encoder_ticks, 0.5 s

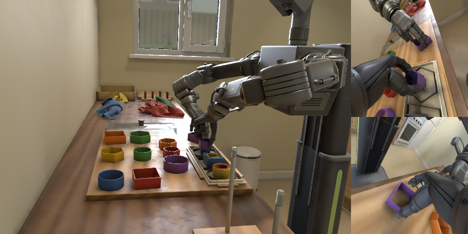R joints 69 56 -84 116 108 -68 -68, 366 -133 60, 0 0 -100, -49 87 0, 74, tips 13 -4 105, 20 82 106, 6 82 105, -8 34 56, -18 33 50. L joints 88 44 -107 132 51 -46 42, 379 31 75, 1 0 -100, -50 87 -1, 39, tips 12 -13 104, 20 -64 105, 5 -64 105, -9 -36 47, -19 -36 43. Torso joints 729. Base. Camera 653 1009 388, -16 -96 -22, -99 15 4
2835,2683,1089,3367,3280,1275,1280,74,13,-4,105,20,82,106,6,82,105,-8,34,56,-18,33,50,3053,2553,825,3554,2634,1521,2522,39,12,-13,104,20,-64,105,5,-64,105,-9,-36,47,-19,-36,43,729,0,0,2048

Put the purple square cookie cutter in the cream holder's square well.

2819,2678,1083,3356,3267,1284,1269,43,13,6,105,20,75,106,6,73,105,-8,34,56,-17,33,49,3010,2548,816,3537,2577,1530,2530,24,12,-16,104,20,-62,105,5,-62,105,-9,-35,47,-18,-36,43,729,0,0,2048
